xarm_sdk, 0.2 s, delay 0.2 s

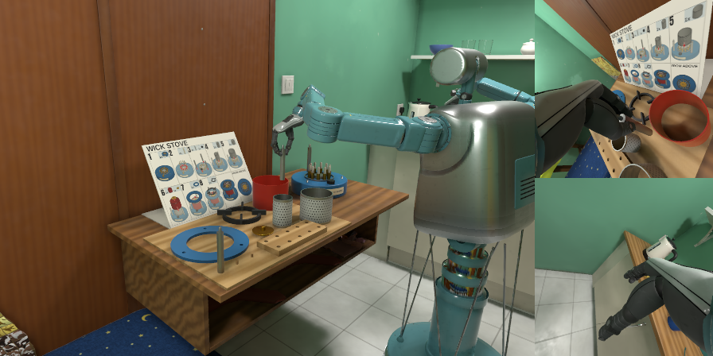R 424 -521 283, 0 0 -100, 88 -48 0, 96, tips 15 -12 123, 21 106 124, 4 106 125. L 497 449 235, -1 2 -100, -22 -97 -2, 9, tips 15 -32 124, 21 -55 125, 4 -58 125. Base. Camera -561 1283 538, 77 -56 -29, -58 -81 2
right.set_servo_cartesian([424.2, -520.9, 283.1, 179.9, 0.0, 61.4])
right.set_gripper_position(850)
right.move_thumb(15.0, -12.0, 123.1)
right.move_index(21.2, 105.6, 124.3)
right.move_middle(4.0, 106.3, 125.3)
left.set_servo_cartesian([496.8, 448.9, 234.8, -179.1, 0.6, -12.9])
left.set_gripper_position(82)
left.move_thumb(14.7, -32.4, 124.1)
left.move_index(20.9, -55.3, 125.2)
left.move_middle(4.2, -57.9, 125.0)
base.move(0.0, 0.0, 0.0)

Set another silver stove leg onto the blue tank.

right.set_servo_cartesian([423.5, -521.0, 283.0, 179.9, 0.0, 61.4])
left.set_servo_cartesian([539.6, 352.5, 234.2, -178.9, 0.7, -8.2])
left.set_gripper_position(0)
left.move_thumb(16.0, -47.3, 119.1)
left.move_index(20.3, -46.0, 122.1)
left.move_middle(4.6, -52.0, 122.2)
base.move(-0.1, 0.0, 0.0)
